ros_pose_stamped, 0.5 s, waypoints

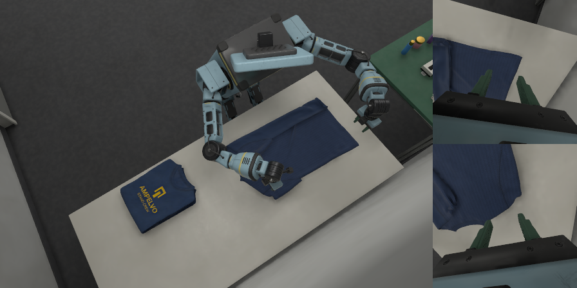R 598 -260 176, 1 1 -100, 100 -2 1, 55. L 595 311 174, 0 -1 -100, 100 0 0, 54. Base. Camera 797 -596 1623, -33 14 -93, 52 85 -5
right_pose: {position: {x: 0.5975, y: -0.2605, z: 0.1757}, orientation: {x: -0.714, y: -0.700, z: -0.007, w: 0.000}}
right_gripper: {position: 0.0554}
left_pose: {position: {x: 0.5950, y: 0.3114, z: 0.1740}, orientation: {x: 0.708, y: 0.707, z: -0.004, w: 0.000}}
left_gripper: {position: 0.0538}
base: {forward: 0.0000, left: 0.0000, turn_left: 0.000}

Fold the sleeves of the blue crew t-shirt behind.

right_pose: {position: {x: 0.6575, y: -0.2238, z: 0.0929}, orientation: {x: -0.701, y: -0.713, z: -0.006, w: 0.005}}
right_gripper: {position: 0.0507}
left_pose: {position: {x: 0.6509, y: 0.3142, z: 0.0908}, orientation: {x: 0.715, y: 0.699, z: -0.004, w: -0.002}}
left_gripper: {position: 0.0508}
base: {forward: 0.0001, left: 0.0000, turn_left: 0.000}
